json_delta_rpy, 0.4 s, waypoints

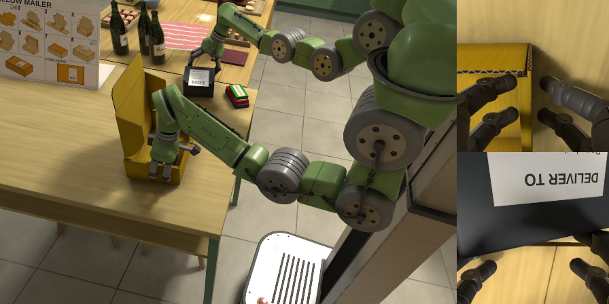R 662 -459 821, 34 17 -93, 88 30 37, 78, tips 18 -47 147, 18 47 147, -18 46 147, -18 -47 147. L 540 121 828, 12 3 -99, -17 99 0, 21, tips 18 13 146, 18 -23 146, -18 -22 146, -18 13 145. Base. Camera 219 668 1538, 17 -69 -70, -94 -33 9

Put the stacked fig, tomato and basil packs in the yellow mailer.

{"right": {"position": {"x": -19.4, "y": 19.0, "z": -0.3}, "rotation": {"roll": 0.2, "pitch": 0.3, "yaw": -4.3}, "grip": 0.62, "thumb": {"thumb_x": 0.2, "thumb_y": -0.1, "thumb_z": 0.0}, "index": {"index_x": 0.0, "index_y": -0.3, "index_z": -0.1}, "middle": {"middle_x": 0.0, "middle_y": 0.1, "middle_z": -0.3}, "ring": {"ring_x": 0.0, "ring_y": 0.4, "ring_z": 0.0}}, "left": {"position": {"x": 2.5, "y": 12.5, "z": 49.5}, "rotation": {"roll": -6.6, "pitch": 0.5, "yaw": -0.1}, "grip": 0.62, "thumb": {"thumb_x": 0.0, "thumb_y": 31.3, "thumb_z": 0.4}, "index": {"index_x": 0.0, "index_y": -29.5, "index_z": 0.4}, "middle": {"middle_x": 0.0, "middle_y": -29.7, "middle_z": 0.4}, "ring": {"ring_x": 0.0, "ring_y": 31.9, "ring_z": 1.0}}, "base": {"forward": 0.1, "left": -0.1, "turn_left": -0.1}}
